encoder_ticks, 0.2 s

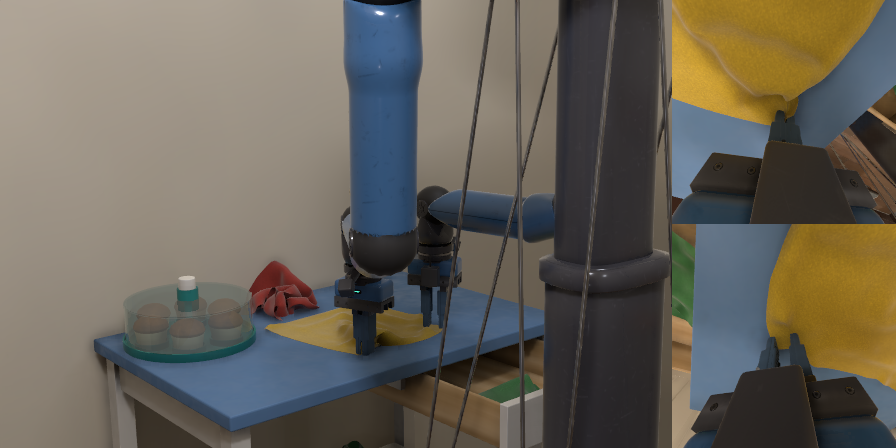R joints -10 -1 91 0 -90 -117, 422 -155 834, 0 0 -100, 80 60 0, 19. L joints -30 -1 91 0 -89 -36, 380 40 833, 1 0 -100, -91 -41 0, 2. Torso joints 794. Base. Camera -984 1012 1401, 81 -55 -20, -56 -83 -3
1933,2035,3082,2046,1029,717,19,1703,2035,3081,2047,1030,1643,2,794,0,0,2048

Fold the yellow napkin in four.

1934,2038,3074,2045,1028,716,17,1704,2036,3076,2048,1033,1642,4,794,0,0,2048
